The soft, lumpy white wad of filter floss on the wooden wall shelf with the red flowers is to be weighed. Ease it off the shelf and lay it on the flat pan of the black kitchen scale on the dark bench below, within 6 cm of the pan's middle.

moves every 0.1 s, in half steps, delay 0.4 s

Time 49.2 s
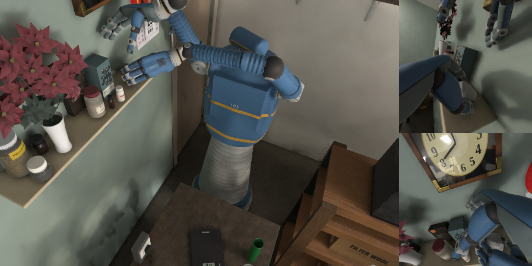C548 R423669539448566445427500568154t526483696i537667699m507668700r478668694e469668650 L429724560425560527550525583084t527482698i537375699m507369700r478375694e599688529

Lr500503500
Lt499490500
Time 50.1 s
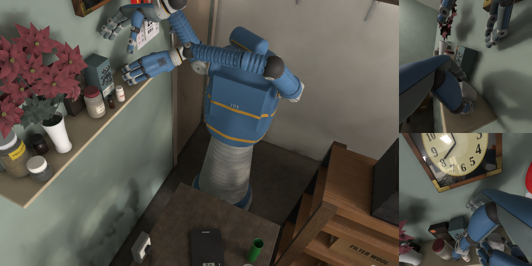C548 R422669539448566445427500568154t526483696i537667699m507668700r478668694e469668650 L429724560425560527550525583079t527480698i537378700m507372700r478378694e599687529

L536484486t499490499
L526490489
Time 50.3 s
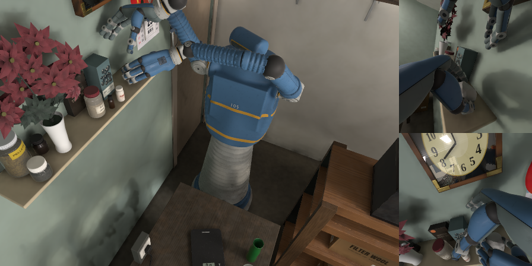C548 R422669539448566445427500568154t526483696i537667699m507668700r478668694e469668650 L429721560425560527550525583078t527480698i537379700m507372700r478378694e600686529

L514494496i500503500
hold
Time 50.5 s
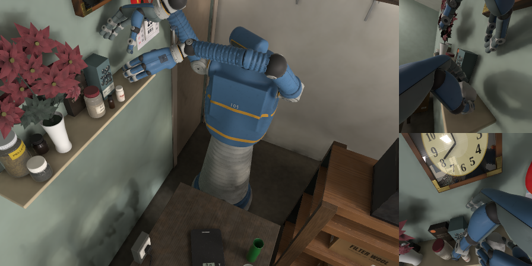C548 R422669539448566445427500568154t526483696i537667699m507668700r478668694e469668650 L431718560425560527550525583078t527479698i537379700m507373700r478379694e602685529

hold
L505498503t499490500r501503500
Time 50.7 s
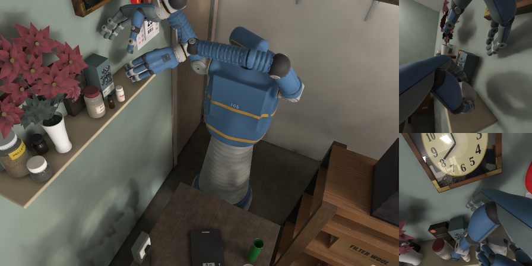C548 R423669539449566445427500568154t526483696i537667699m507668700r478668694e469668650 L435716558425560527549525583077t527479698i537380699m506373700r477380694e606684528

Lm501506499
hold
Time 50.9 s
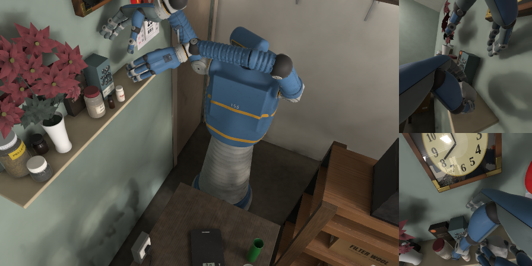C548 R423669539448566445427500568154t526483696i537667699m507668700r478668694e469668650 L436716557425560527549525583076t527479698i537380699m506373700r477380694e607684527

Li500503500
L506496500
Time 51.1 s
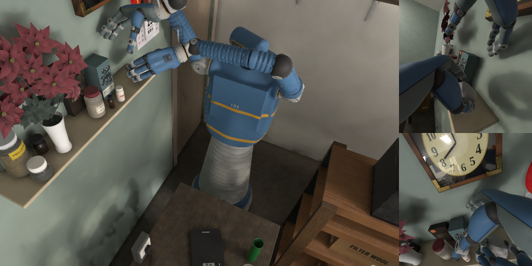C548 R422669539448566445427500569154t526483696i537667699m507668700r478668694e469668650 L436716557425560527550525583076t527479698i537380699m506373700r477380694e606684527

L506496500
hold
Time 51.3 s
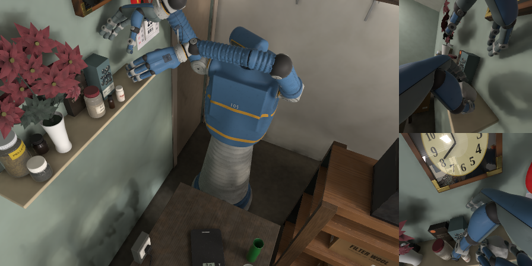C548 R422669539449566445427500568154t526483696i537667699m507668700r478668694e469668650 L436716557425560527550525583076t527479698i537380699m507374700r478380694e607684527

Lt499491499
hold
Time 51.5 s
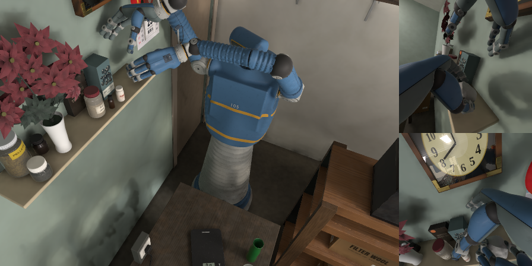C548 R423669539448566445427500568154t526483696i537667699m507668700r478668694e469668650 L436716557425560527550525583076t527479698i537380699m507374700r478380694e607684527

Lt499492499
Li500502499
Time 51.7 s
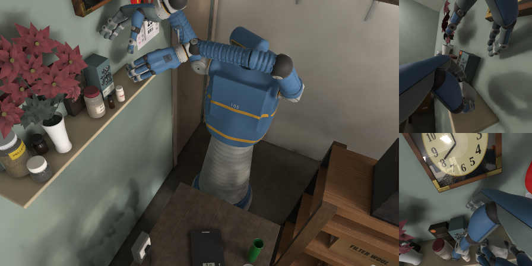C548 R423669539448566445427500568154t526483696i537667699m507668700r478668694e469668650 L436716557425560527550525583076t527479698i537381700m507374700r478381694e607684527

L510496497
L516496491i500502500
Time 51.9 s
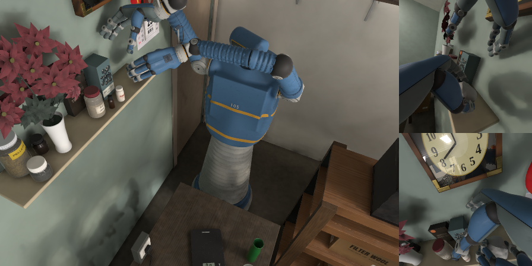C548 R422669539448566445427500568154t526483696i537667699m507668700r478668694e469668650 L436716557425560527550525583076t527479698i537381700m507374700r478381694e607684527

L533496477t500489499i500503500
L554496461t500488499m500506499
L573502439
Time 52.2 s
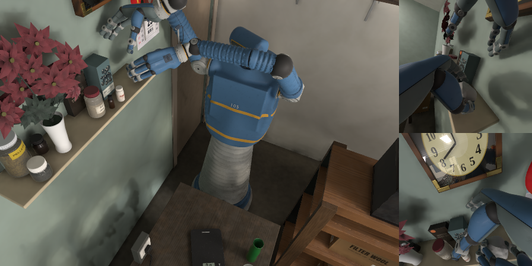C548 R423669539448566445427500568154t526483696i537667699m507668700r478668694e469668650 L436716557425560527550525583077t527480698i537381700m507374700r478381694e607684527

L584510426501498498500
L587522415t499491500e570522438
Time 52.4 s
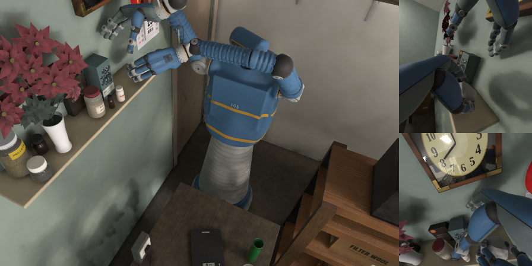C548 R423669539448566445427500568154t526483696i537667699m507668700r478668694e469668650 L437716556425560527550525583077t527480698i537380699m507374700r478381694e608684526

L584534411501496498500i500502500e568528438
L577548409501494496500t499492500e563534440
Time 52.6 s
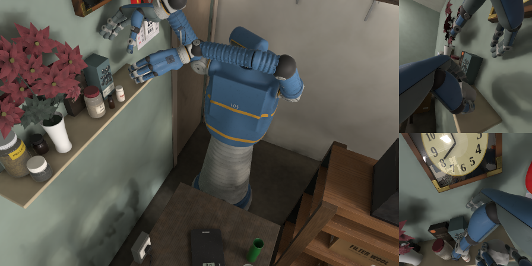C548 R422669539449566445427500568154t526483696i537667699m507668700r478668694e469668650 L442716552424560527549525583076t528479698i537381700m507374700r478381694e616683521

L569554409499494496500m500505500
L563560411499494496500m500505499
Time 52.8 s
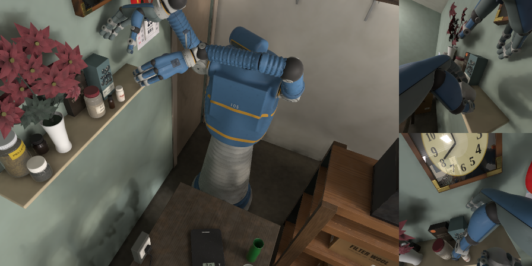C548 R423669539449566445427500568154t526483696i537667699m507668700r478668694e469668650 L448717547424560526549525584075t528479698i537381699m507375700r478381694e619683519

L561566411499492496500
L559570412501490496500
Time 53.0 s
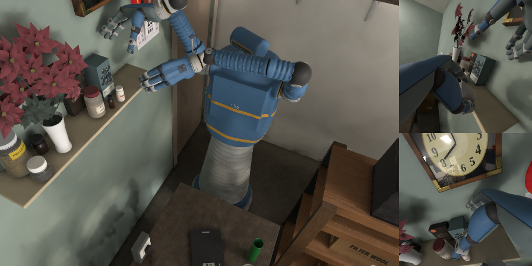C548 R423669539449566445427500568154t526483696i537667699m507668700r478668694e469668650 L455719538424560526548525584076t528479698i537381700m507375700r478381694e627685513

L557574412501490496500e539548452
L553576413501490498500
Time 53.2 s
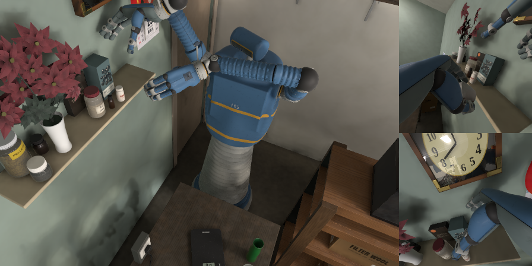C548 R423669539448566445427500568154t526483696i537667699m507668700r478668694e469668650 L462724530424560524546525585077t527480698i537380700m507375700r478381694e633688508

L550580414501490498500
L548580417499490498500
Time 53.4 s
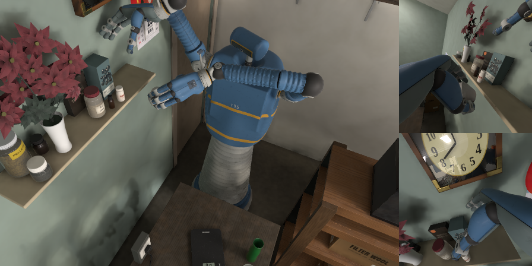C548 R422669539449566445427500568154t526483696i537667699m507668700r478668694e469669651 L468732519423561522544525586077t527480698i537380700m507375700r478381694e641693502

L547580419499490496500
L547580419499490498500e527560462
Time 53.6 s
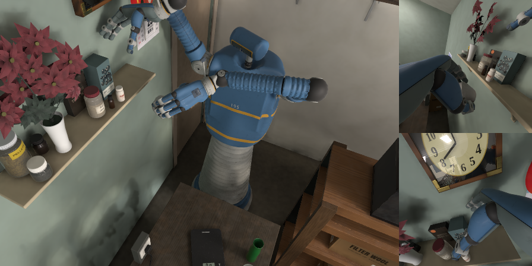C548 R423669539449566445427500568154t526483696i537667699m507668700r478668694e469668651 L471737513423561520542525587077t527480698i537380700m507375700r478381694e643695500

L545582420501490498500e525564462
L545584420501488498500e523568463
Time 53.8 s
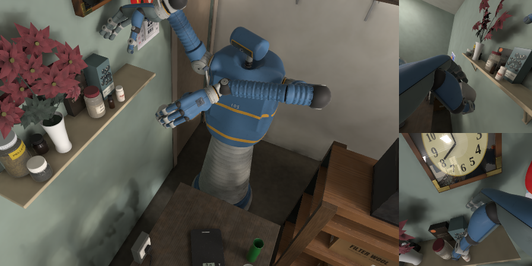C548 R423669539449566445427500568154t526483696i537667699m507668700r478668694e469668651 L476744505423561518539524589077t527480698i537380700m507375700r478381694e647700495

L544584418499488498500
L545586420499488498500
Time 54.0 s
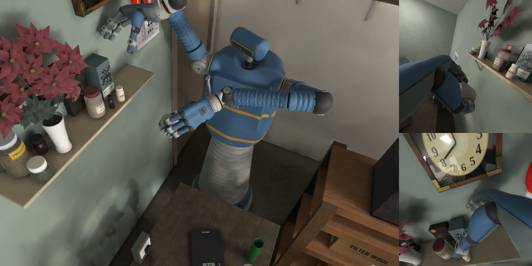C548 R423669539449566445427500568154t526483696i537667699m507668700r478668694e469668651 L480752497422561515537524590077t527480698i537380700m507375700r478381694e650705492

L545586422499488498500
L546586424501486498500
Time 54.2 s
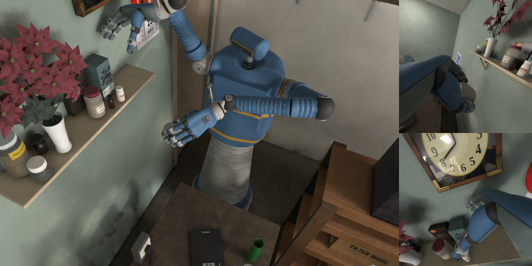C548 R422669539449566445427500568154t526483696i537667699m507668700r478668694e469668651 L483760489422562513534524591077t527480698i537380700m507375700r478381694e654711488

L546584424500486500500e520572474
L545586422500486500500e518578474
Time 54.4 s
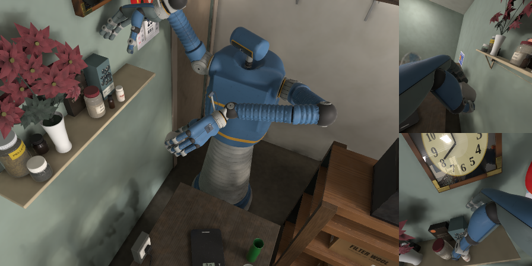C548 R423669539449566445427500568154t526483696i537667699m507668700r478668694e469669651 L487768481422562510531524592077t527480698i537380700m507375700r478381694e656716485

L545586422500486500500
L545586422500486500500
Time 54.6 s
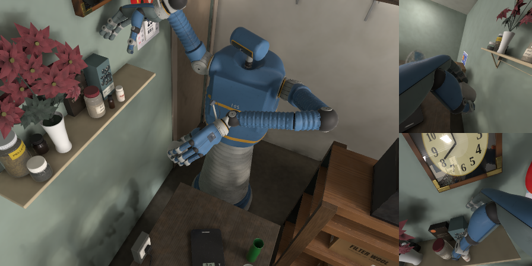C548 R423669539449566445427500568154t526483696i537667699m507668700r478668694e469669651 L491776473422563507528524593077t527480698i537380700m507375700r478381694e659722483

L546586424500486500500
L546588426500486500500
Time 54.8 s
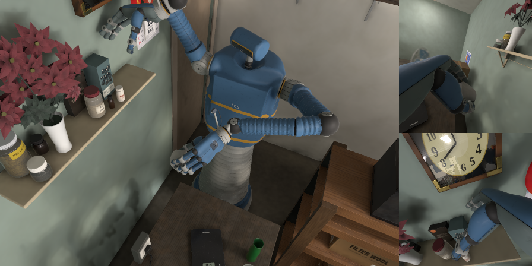C548 R423669539449566445427500568154t526483696i537667699m507668700r478668694e469669651 L495784466422563504524523594077t527480698i537380700m507375700r478381694e662727481

L548586425500486500500e513574488
L548586425500486500500e516578490
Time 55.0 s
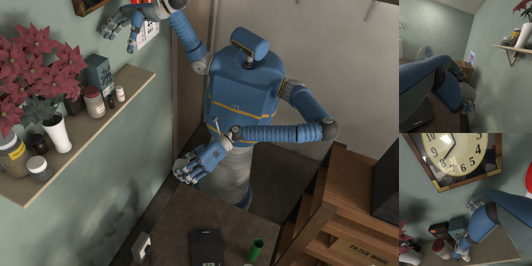C548 R423669539448566445427500568154t526483696i537667699m507668700r478668694e469668651 L498792459422563501520524595077t527480698i537380700m507375700r478381694e664734478

L550588424501484502500e514574492
L550586424499484502500e507568494
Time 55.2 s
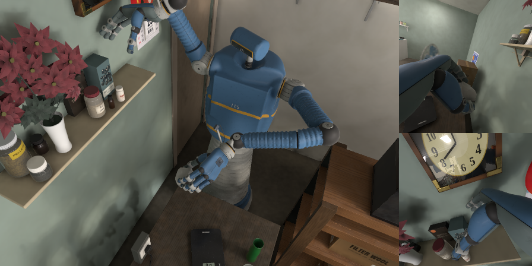C548 R423669539449566445427500568154t526483696i537667699m507668700r478668694e469668651 L502800451422563498517524596077t527480698i537380700m507375700r478381694e666740477

L551586426499484502500e507566496
L551586428498484501500e505570497
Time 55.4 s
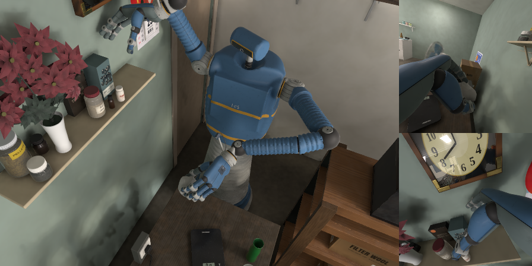C548 R423669539449566445427500568154t526483696i537667699m507668700r478668694e469669651 L507811442422563494512524596077t527480698i537380700m507375700r478381694e670750476

L552588430501484502500e504568499
L550588433499482502500e498572501
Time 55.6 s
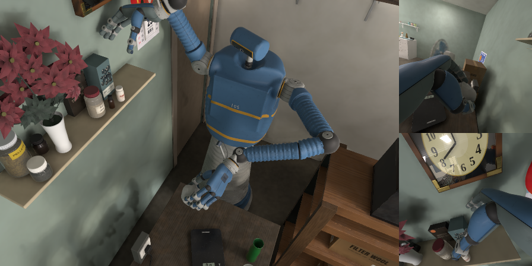C548 R423669539449566445427500568154t526483696i537667699m507668700r478668694e469669651 L511819435422562491508523597077t527480698i537380700m507375700r478381694e671756475

L552592432499482502500e494570502
L551594437499482502500e490572503
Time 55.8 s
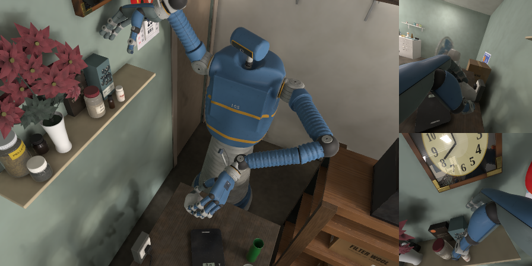C548 R423669539449566445427500568154t526483696i537667699m507668700r478668694e469669651 L514825429422562488504524597077t527480698i537380700m507375700r478381694e672758475

L550596439499484502500e491570505
L544596449499486502500e485572506
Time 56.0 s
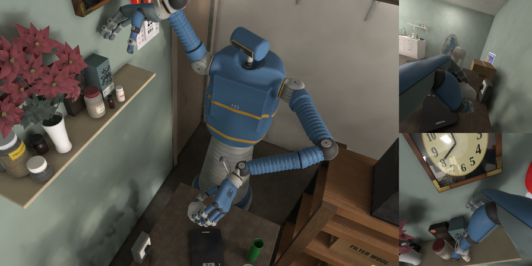C548 R423669539448566445427500568154t526483696i537667699m507668700r478668694e469668651 L519833422423562485500524597077t527480698i537380700m507375700r478381694e673764475

L537588459499486502500e481566507
L528578472e477560506
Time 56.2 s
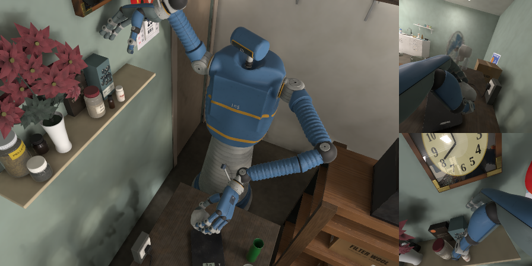C548 R423669539448566445427500568154t526483696i537667699m507668700r478668694e468668651 L523842416423561481495524597077t527480698i537380700m507375700r478381694e674771476

L517566485500492500500
L509552494
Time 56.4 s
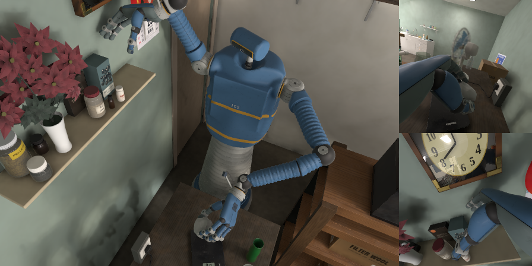C548 R423669539449566445427500568154t526483696i537667699m507668700r478668694e469669651 L528851410424561477490524597077t527480698i537380700m507375700r478381694e674777476

L504538499
L502524499
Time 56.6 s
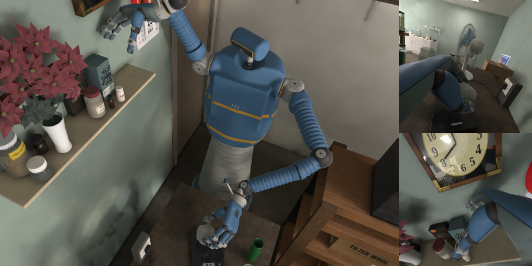C548 R423669539448566445427500568154t526483696i537667699m507668700r478668694e469669651 L532862404424560474486524596077t527480698i537380700m507375700r478381694e673785477

L502510501500498500500
hold
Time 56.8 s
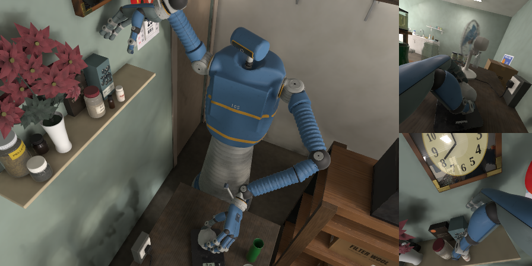C548 R423669539448566445427500568154t526483696i537667699m507668700r478668694e469669651 L533867403425560473484524596077t527480698i537380700m507375700r478381694e673787477

hold
hold
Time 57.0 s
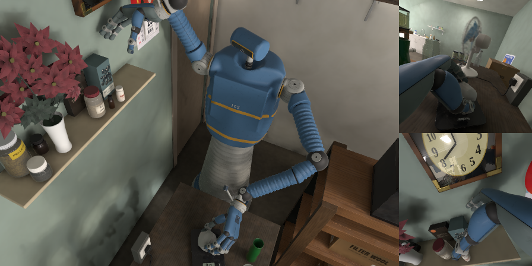C548 R423669539448566445427500568154t526483696i537667699m507668700r478668694e469669651 L534871402425560472484524596077t527480698i537380700m507375700r478381694e672790478

hold
hold
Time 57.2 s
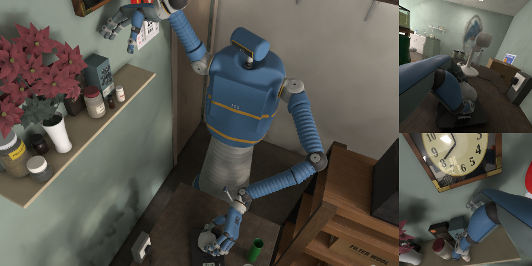C548 R423669539448566445427500568154t526483696i537667699m507668700r478668694e469669651 L534873402425560472483524596077t527480698i537380700m507375700r478381694e671791478

hold
L499498502
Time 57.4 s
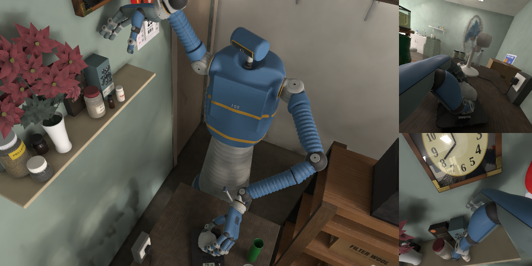C548 R423669539448566445427500568154t526483696i537667699m507668700r478668694e469669651 L534873402425560471483524595077t527480698i537380700m507375700r478381694e671791478

L497498503
hold
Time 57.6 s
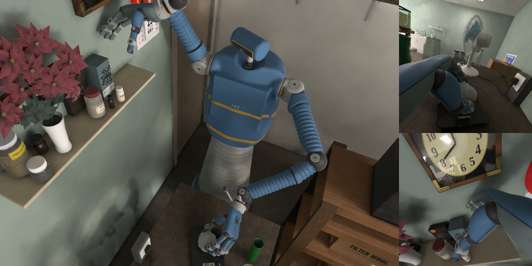C548 R423669539448566445427500568154t526483696i537667699m507668700r478668694e469669651 L534873402425560471483524595077t527480698i537380700m507375700r478381694e671791478

hold
L501496504
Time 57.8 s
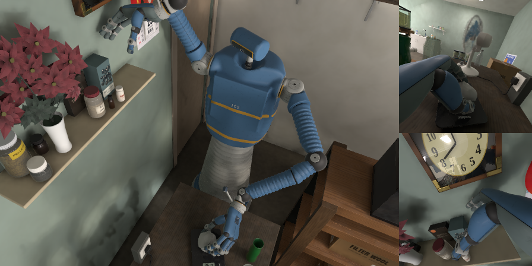C548 R423669539448566445427500568154t526483696i537667699m507668700r478668694e469669651 L534873402425560471483524595077t527480698i537380700m507375700r478381694e671791478

hold
hold
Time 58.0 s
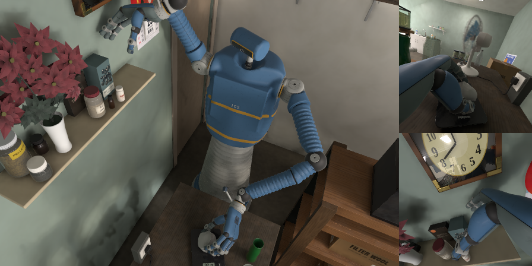C548 R423669539448566445427500568154t526483696i537667699m507668700r478668694e469669651 L533873402425560471483524595077t527480698i537380700m507375700r478381694e671791478

hold
Lt499496500i500496500m500499500r500496500
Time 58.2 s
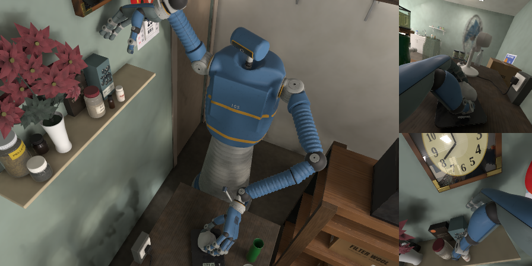C548 R423669539448566445427500568154t526483696i537667699m507668700r478668694e469669651 L533873402425560471483524595077t527480698i537380700m507375700r478381694e670791478

Lt499508500i500483501m500487500r500482500
Lt499516500i500474500m500480500r500474500
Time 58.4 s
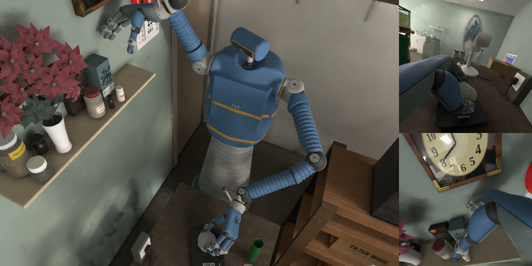C548 R423669539448566445427500568154t526483696i537667699m507668700r478668694e469669651 L533873402425560471483524595077t527480698i537380700m507375700r478381694e670791478

Lt499516499i500477499m500482499r500478500
Lt500513499i500487499m500487499r500486499
